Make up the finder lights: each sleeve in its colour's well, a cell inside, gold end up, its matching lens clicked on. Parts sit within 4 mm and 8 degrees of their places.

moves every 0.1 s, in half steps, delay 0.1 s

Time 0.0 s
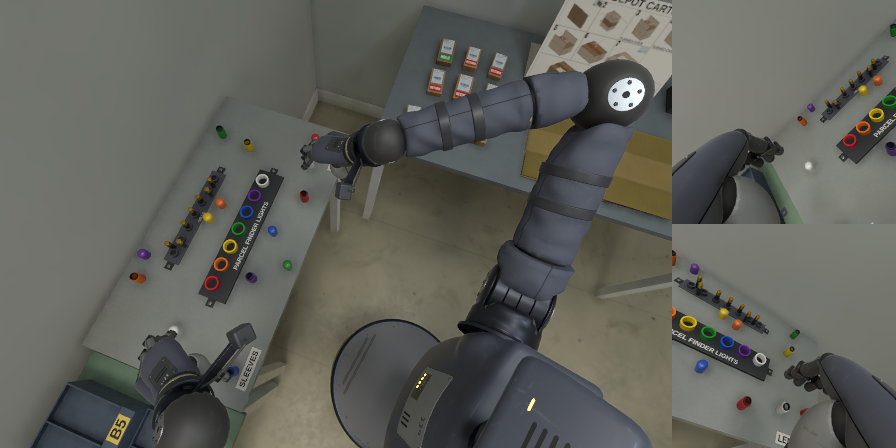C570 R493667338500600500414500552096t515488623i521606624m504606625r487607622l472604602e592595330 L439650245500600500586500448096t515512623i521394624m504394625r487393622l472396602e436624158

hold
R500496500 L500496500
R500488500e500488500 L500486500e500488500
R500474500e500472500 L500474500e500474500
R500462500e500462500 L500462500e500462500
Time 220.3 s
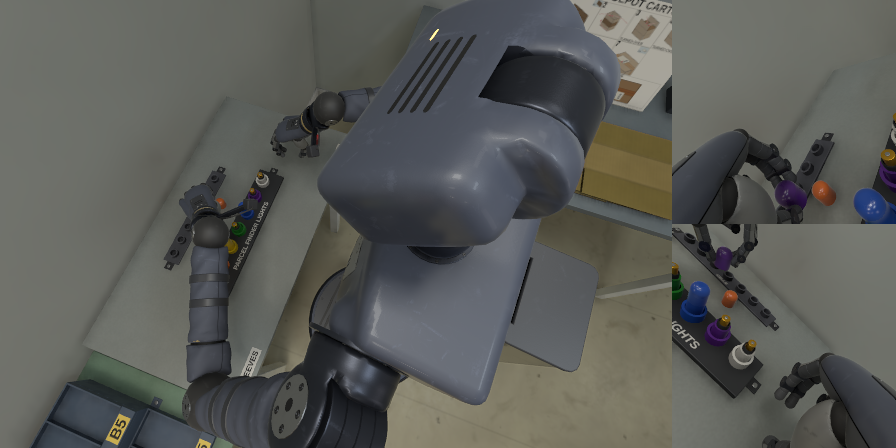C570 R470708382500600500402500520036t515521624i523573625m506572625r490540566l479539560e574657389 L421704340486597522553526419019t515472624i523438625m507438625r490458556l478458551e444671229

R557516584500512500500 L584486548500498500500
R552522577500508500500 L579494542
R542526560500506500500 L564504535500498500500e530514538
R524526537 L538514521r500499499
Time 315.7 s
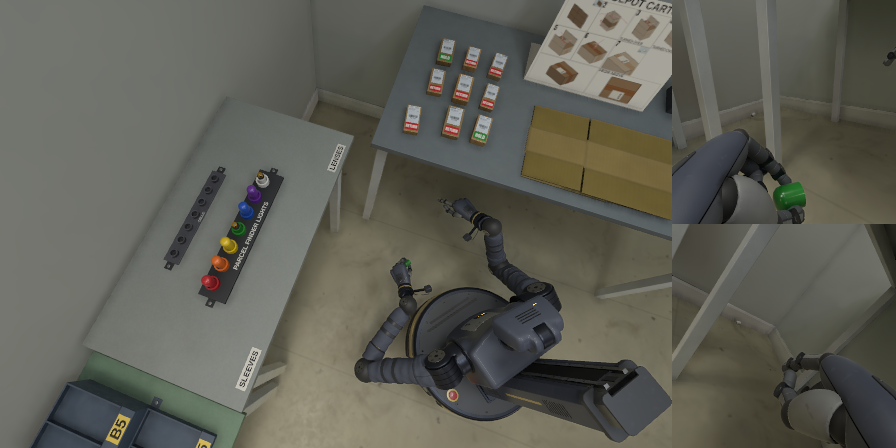C570 R625851393479592533447461575000t533578595i529610622m505541564r490538559l478538554e686882335 L579877338539573557554532422012t516473624i515437626m507455563r489457556l478458551e528869226

R490460528520518497500
R486452528524520498500 Lt500488497
R486448524526518498500
R483444519528518498500
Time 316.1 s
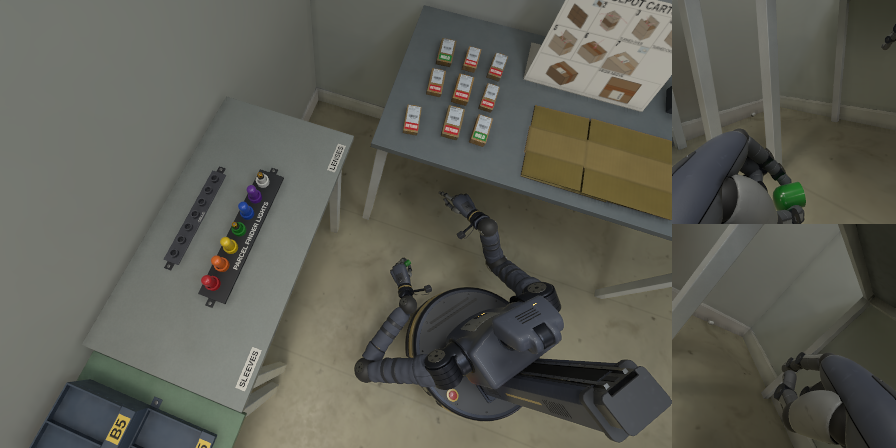C570 R623843399485586548455451575000t533578595i529610622m505541564r490537559l478538554e681879340 L579877338539573557554532422012t515473624i515437626m507455563r489457556l478458551e528869226

R480442513528518500500
R475440506529516502500
R469440497529514504500
R461440484529512506500e465484511
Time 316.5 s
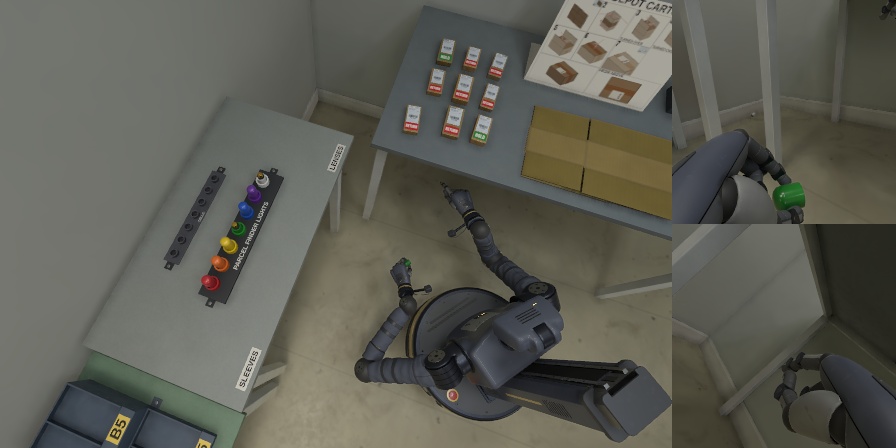C570 R618829402492574566465436568000t533578595i529610622m505541564r490537559l478538554e674875343 L579877338539573557554532422012t515473624i515437626m507455563r489457556l478458551e528869226

R451440473529508506500e479474523
R448442465529504508500e479474519
R447446458528502510500e478474517
R448450449526500512500e479470521
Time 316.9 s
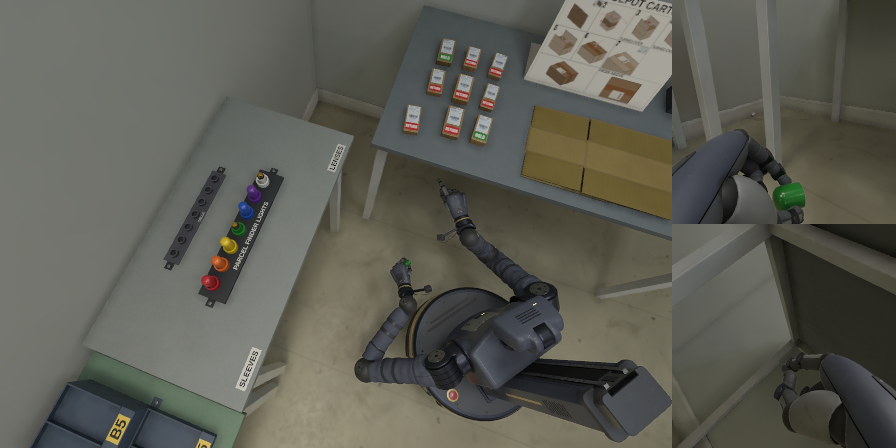C570 R608816396492558581472420554000t533578595i529610622m505541564r490537559l478538554e668869347 L579877338538573557554532422012t515473624i515437626m507455563r489457556l478458551e528869226

R451450445526500514500e482462529
R457450444525500516500e472470518
R465446441525502516500e460480502
R473446441523504519500e452484493
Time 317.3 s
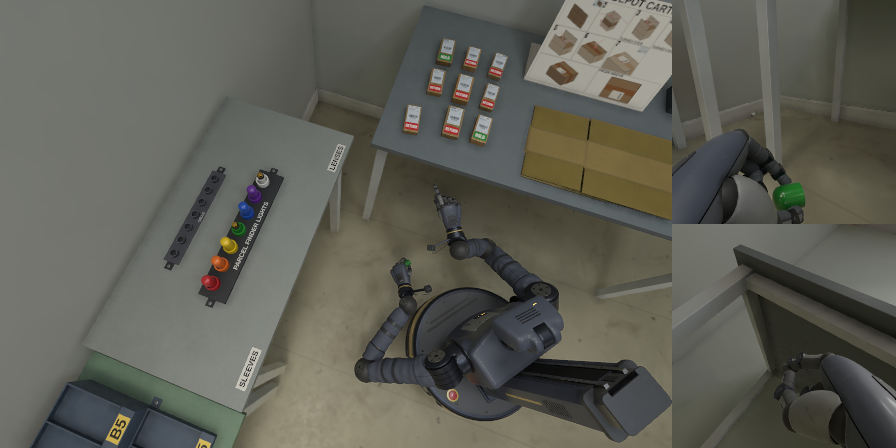C570 R598804384487540591483409537000t533578595i529610622m505541564r490537559l478538554e662863351 L579877338539573557554532422012t515473624i515437626m507455563r489457556l478458551e528869226

R486444446523506521500e454484493
R499444454519510521500e457482495
R512446462517516522500e459478496
R521450468514518522500e465478497
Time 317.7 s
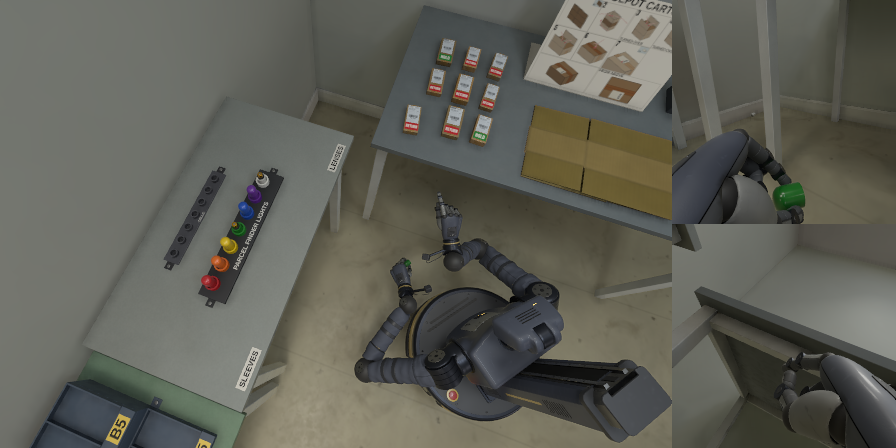C570 R596791373488523597500403523000t533578595i529610622m505541564r490537559l478538554e652859349 L579877338539573557554532422012t515473624i515437626m507455563r489457556l478458551e528869226

R528454471512520523500e467478499
R535456474510520523500
R537462476510520523500
R539466478508522523500
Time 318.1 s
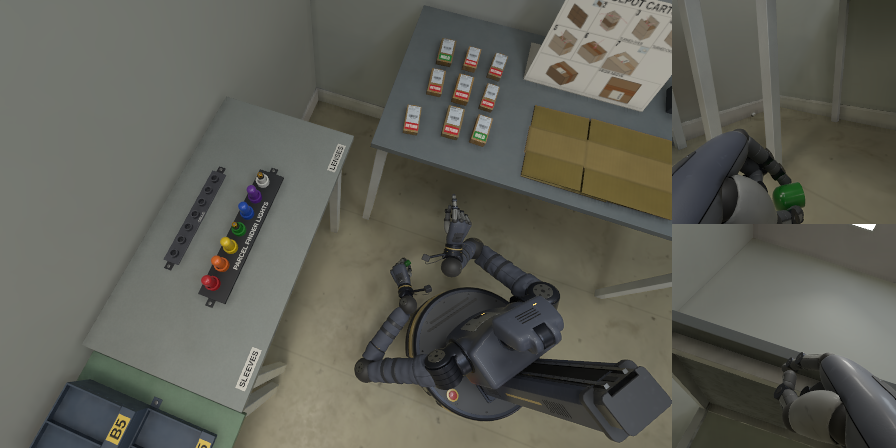C570 R603781367500514599519403514000t533578595i529610622m505541564r490537559l478538554e645854349 L579877338539573557554532422012t515473624i515437626m507455563r489457556l478458551e528869226

R539468476506522523500e476468504
R541470476506522523500e484454517
R541474476506522523500e489452518
R535480478503518522500e490460514
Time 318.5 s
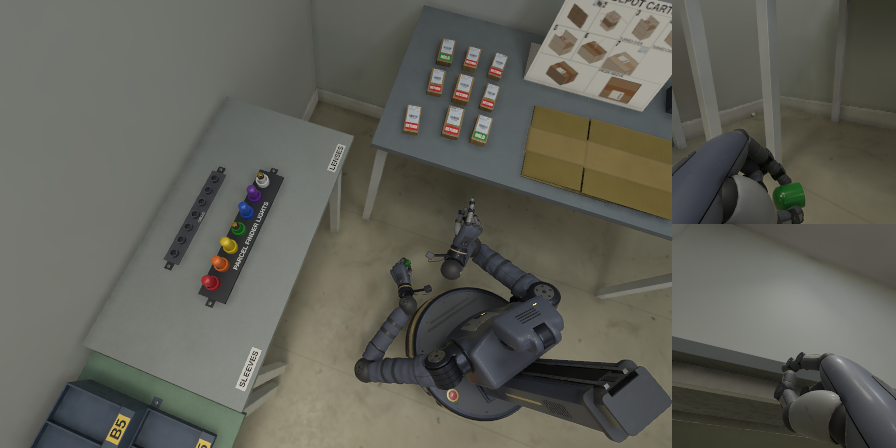C570 R614773361515510598540408503000t533578595i529610622m505541564r490537559l478538554e642846351 L579877338539573557554532422012t515473624i515437626m507455563r489457556l478458551e528869226

R528484482503514518500e491468509
R518492487502510510500e495478507
R507496495501504504500
hold
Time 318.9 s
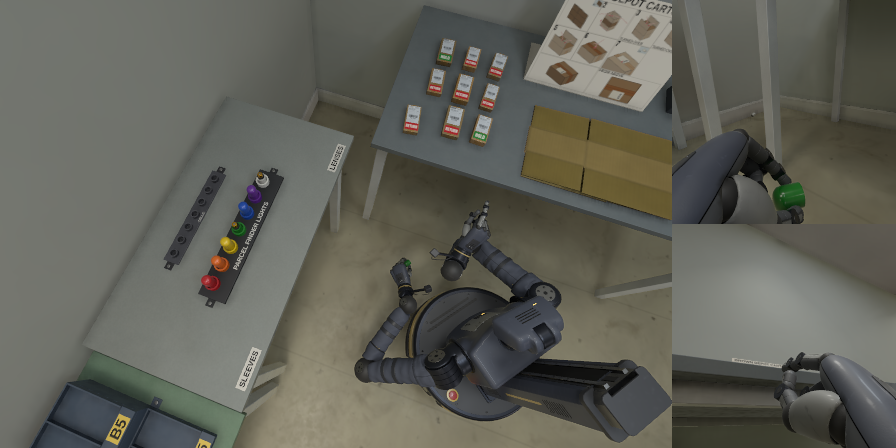C570 R618771358521511597548412499000t533578595i529610622m505541564r490537559l478538554e640841352 L579877337539573557554532422012t515473624i515437626m507455563r489457556l478458551e528869226

R500500500
hold
Re494514489
Re481538469
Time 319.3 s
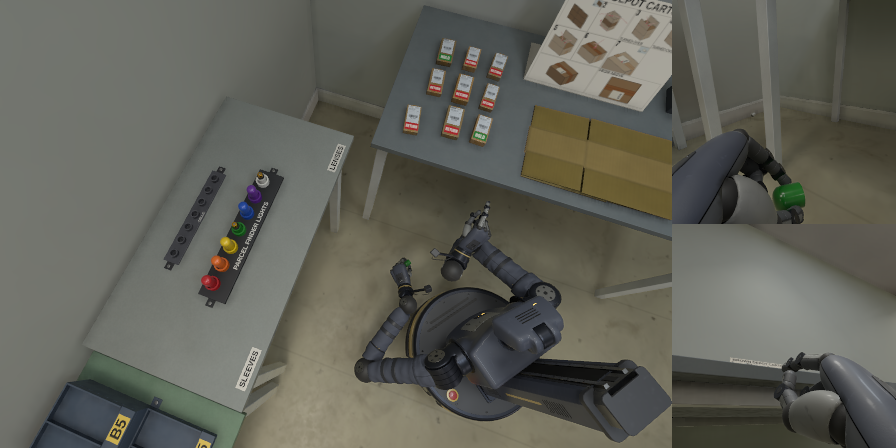C570 R618771358521511597548412499000t533578595i529610622m505541564r490537559l478538554e640842351 L579877338539573557554532422012t515473624i515437626m507455563r489457556l478458551e528869226

Re472554450
Re469556440
Re470552436
Re473542439
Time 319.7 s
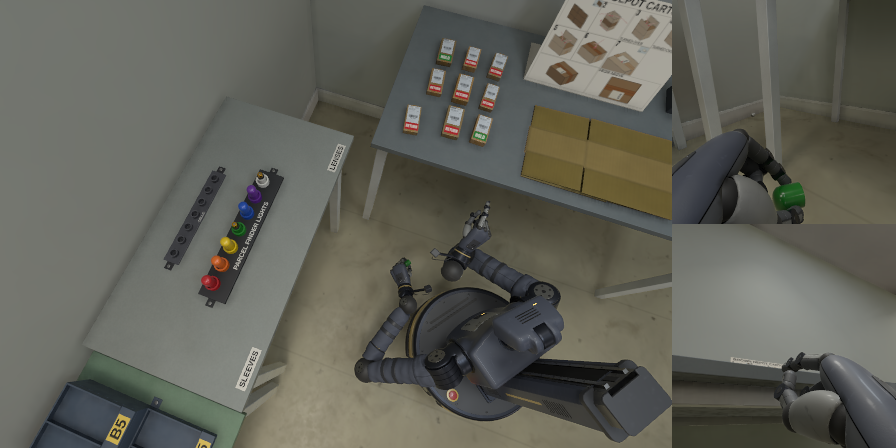C570 R618771358521511597548412500000t533578595i529610622m505541564r490537559l478538554e634854339 L579877338539573557554532422012t515473624i515437626m507455563r489457556l478458551e528869226

hold
hold
hold
hold
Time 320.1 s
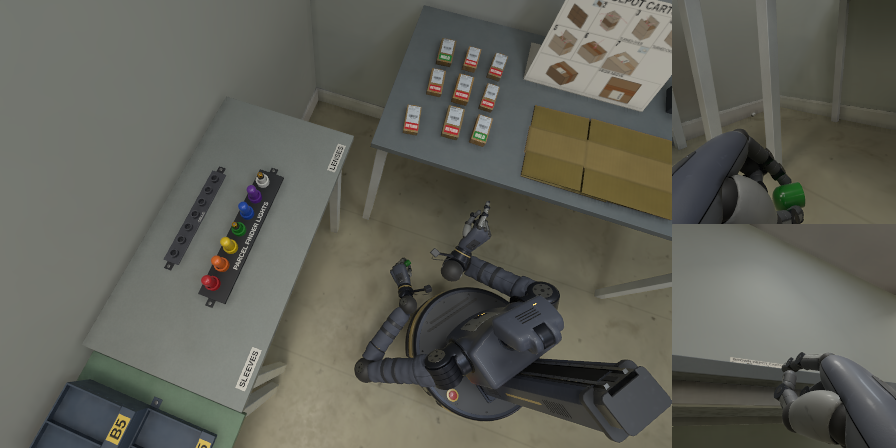C570 R618771358521511597548412499000t533578595i529610622m505541564r490537559l478538554e632856335 L579877338539573557554532422012t515473624i515437626m507455563r489457556l478458551e528869226

Le515516494
Le536536486
Le548546485
Le554546486
